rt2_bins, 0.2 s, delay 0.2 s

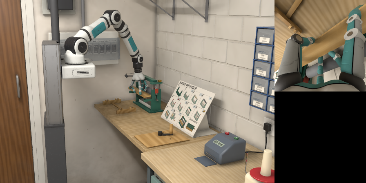R 555 322 983, 6 2 -100, 99 16 7, 55, tips 0 -37 146, 102 -34 138, 20 28 146, -20 29 145, -103 -35 137. Base. Camera -76 -2045 1598, 24 94 -25, 97 -25 1

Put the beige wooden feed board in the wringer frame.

0 128 127 124 128 128 128 191 128 128 128 128 128 128 128 128 128 128 128 128 128 128 128 128 128 128
